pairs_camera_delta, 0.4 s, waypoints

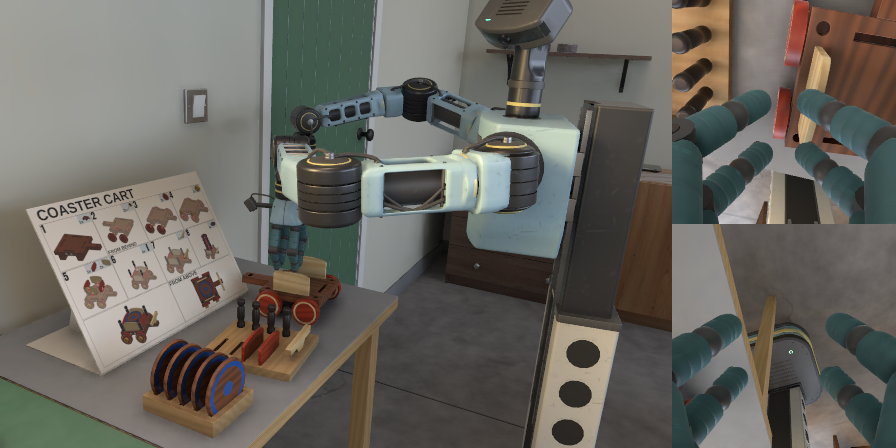R -90 -50 1465, -6 95 29, 56 -21 80, 47, tips 19 -32 131, 19 32 131, -19 31 131, -19 -31 131. L -97 75 1132, -5 96 28, 18 -26 95, 14, tips 19 15 131, 19 -15 131, -19 -15 131, -19 15 131. Base. Camera 533, 5 -96 -28

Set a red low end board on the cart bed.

R: position x=+0 y=+0 z=+0 grip=-1 index index_x=+0 index_y=+0 index_z=+0 middle middle_x=+0 middle_y=+0 middle_z=+0 ring ring_x=+0 ring_y=+0 ring_z=+0 | L: position x=-18 y=+22 z=-53 rotation rx=+1.7 ry=-26.6 rz=-8.0 thumb thumb_x=+0 thumb_y=+0 thumb_z=+0 index index_x=+0 index_y=+0 index_z=+0 middle middle_x=+0 middle_y=+0 middle_z=+0 ring ring_x=+0 ring_y=+0 ring_z=+0 | base forward=+0 left=+0 turn_left=+0.0
